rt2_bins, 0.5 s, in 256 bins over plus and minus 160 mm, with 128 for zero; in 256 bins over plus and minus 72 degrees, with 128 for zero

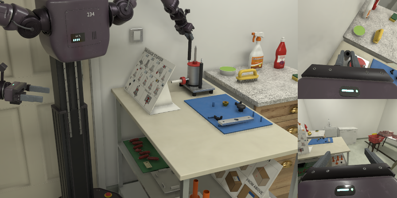R 340 -282 336, 54 83 -14, 84 -53 12, 110. L -74 819 322, -10 64 -76, 99 16 0, 20. Base. Camera 1532 -673 821, -74 54 -39, 59 81 0

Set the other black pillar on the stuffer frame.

0 128 128 128 128 128 128 0 128 128 52 128 128 128 230 128 128 128
